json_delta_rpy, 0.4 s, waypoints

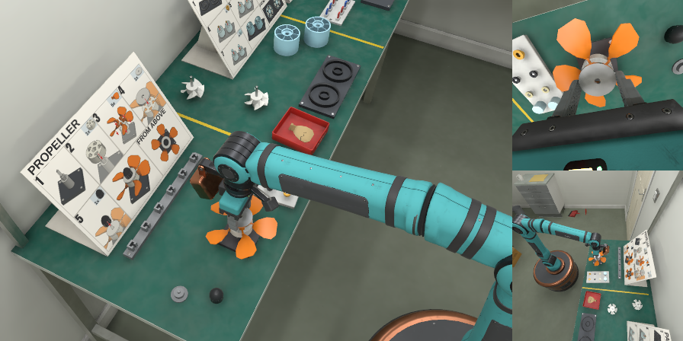R 701 0 909, 0 0 -100, -7 100 0, 57. Camera 395 512 1920, 27 -52 -81, -87 -49 2

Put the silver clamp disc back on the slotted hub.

{"arm": {"position": {"x": -0.1, "y": 0.3, "z": -4.3}, "grip": 0.46}}
